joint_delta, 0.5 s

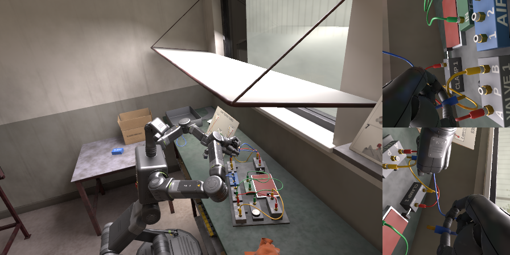R joints 115 42 -75 112 64 -74 -6, 569 -130 254, 65 -34 -68, 46 89 0, 1, tips 18 35 106, 21 57 109, 7 45 62, -10 44 55, -23 42 51. L joints 110 29 -93 109 45 -70 16, 593 52 125, 61 40 -69, -53 85 2, 0, tips 19 -35 106, 19 -56 107, 7 -45 63, -10 -43 56, -22 -42 50. Torso joints 176. Base. Camera 65 -1259 1025, 18 89 -42, 96 -26 -13

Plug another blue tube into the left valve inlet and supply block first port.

R501500501500501499500499t501509495i500489492m500500500r500499501l500500500 L486501482510460509532499t502478486i505520485r500500501l500500500 B500500500
